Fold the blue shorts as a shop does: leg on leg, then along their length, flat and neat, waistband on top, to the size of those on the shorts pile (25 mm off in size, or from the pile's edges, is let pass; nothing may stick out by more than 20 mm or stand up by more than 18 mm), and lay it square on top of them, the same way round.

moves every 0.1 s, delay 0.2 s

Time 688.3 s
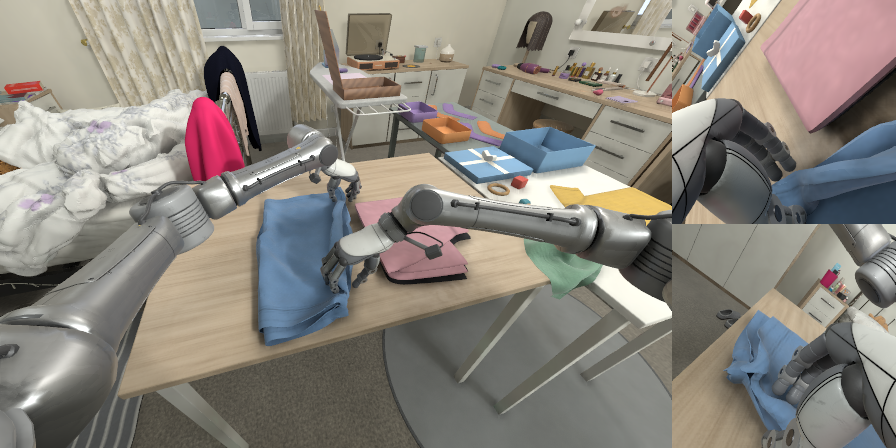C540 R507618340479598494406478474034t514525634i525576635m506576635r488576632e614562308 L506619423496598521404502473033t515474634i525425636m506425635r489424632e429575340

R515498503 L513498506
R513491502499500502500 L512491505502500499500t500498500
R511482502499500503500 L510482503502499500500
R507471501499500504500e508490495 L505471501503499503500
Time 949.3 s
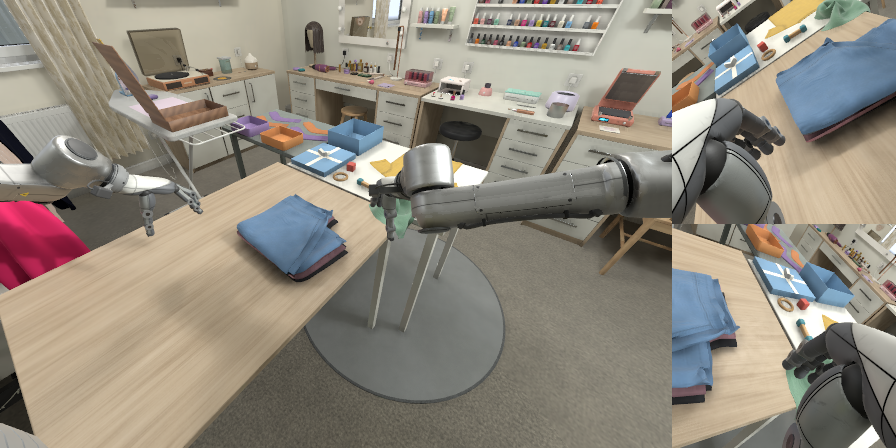C540 R529604379494600505489495599104t509489633i525612635m506613635r489613631e613536309 L394609383505600497440501420104t509510633i525387635m506387635r489387631e362526288

L497499499
hold
hold
hold
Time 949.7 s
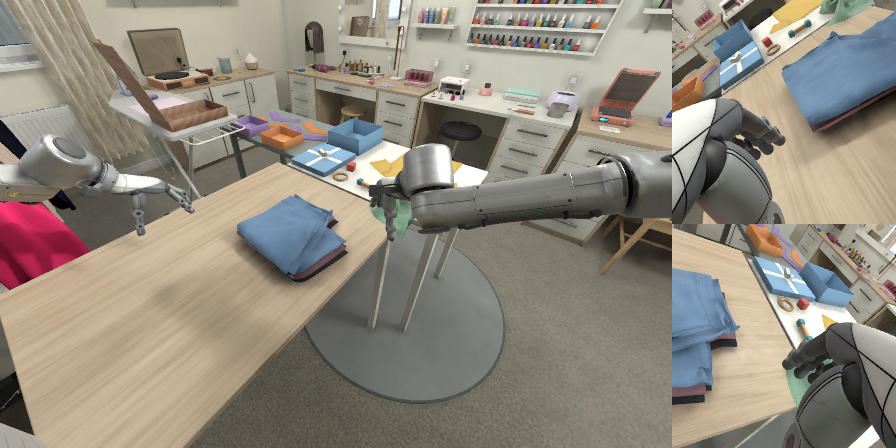C540 R529604379494600505489495599104t509489633i525612635m506613635r489613631e613536309 L390609383504600497440500420104t509510633i525387635m506387635r489387631e361526287

hold
hold
hold
hold
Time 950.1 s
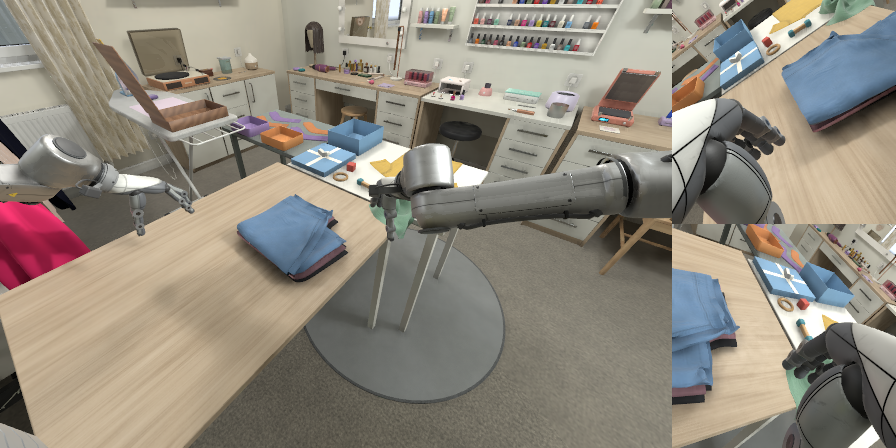C540 R529604379494600505489495599104t509489633i525612635m506613635r489613631e613536309 L390609383504600497440500420104t509510633i525387635m506387635r489387631e361526287

hold
hold
hold
hold
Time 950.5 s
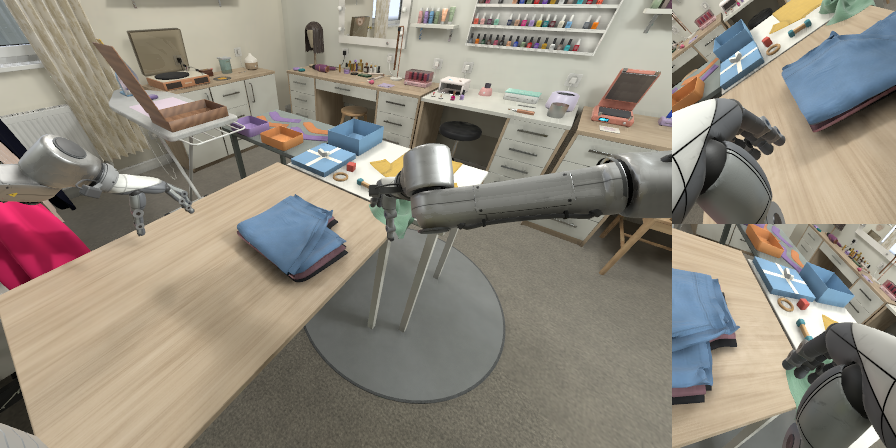C540 R529604379494600505489495599104t509489633i525612635m506613635r489613631e613536309 L390609383504600497440500420104t509510633i525387635m506387635r489387631e361526287

done
